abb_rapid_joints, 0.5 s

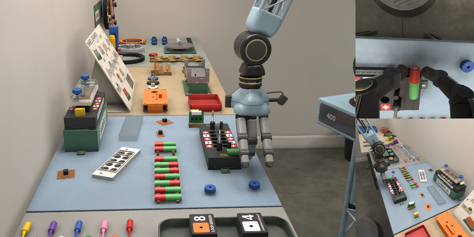R joints 21 14 7 143 3 23 -87, 432 -85 56, 1 5 -100, 35 94 5, 22, tips 0 -24 176, 30 124 157, 0 22 178, -30 124 157. Torso joints 477. Camera 1043 862 558, -37 -86 -35, -92 39 0
MoveAbsJ [21.3,14.1,6.9,143.2,2.7,22.8,-86.8], vmax, fine, tool0;
g_MoveTo 22.3;
Set_thumb [0.0,-23.9,175.9];
Set_index [30.3,124.5,157.1];
Set_middle [0.0,21.7,177.8];
Set_ring [-30.3,124.5,157.0];
Set_torso [476.7];

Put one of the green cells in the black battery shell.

MoveAbsJ [21.4,14.3,6.9,143.2,2.7,22.7,-86.9], vmax, fine, tool0;
g_MoveTo 13.7;
Set_thumb [0.0,-18.7,175.9];
Set_index [30.3,125.2,157.1];
Set_middle [0.0,17.7,177.8];
Set_ring [-30.3,125.2,157.1];
